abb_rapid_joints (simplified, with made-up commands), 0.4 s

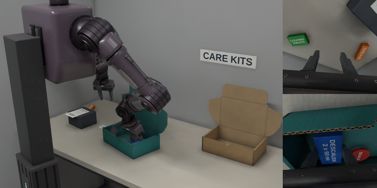R joints 33 27 -87 91 -32 -61 115, 375 -36 31, 34 0 -94, -1 100 -1, 54. L joints 19 58 -39 94 -57 -46 132, 471 383 124, 27 21 -94, -61 79 0, 50. Torso joints 911. Base. Camera -562 -1294 832, 57 75 -33, 79 -61 -3
T_ROB_R: MoveAbsJ [33.3,26.9,-86.8,91.0,-31.7,-61.4,114.9], v10, fine, tool0;
T_ROB_R: g_MoveTo 54.2;
T_ROB_L: MoveAbsJ [18.5,58.2,-38.8,93.8,-57.3,-46.0,131.9], v10, fine, tool0;
T_ROB_L: g_MoveTo 50.0;
Set_torso [911.5];
Set_base [0.0,0.0,0.0];

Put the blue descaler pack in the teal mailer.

T_ROB_R: MoveAbsJ [33.7,26.5,-88.0,89.3,-29.8,-59.7,114.2], v30, fine, tool0;
T_ROB_R: g_MoveTo 69.2;
T_ROB_L: MoveAbsJ [18.5,58.2,-38.9,93.7,-57.3,-46.0,131.9], v10, fine, tool0;
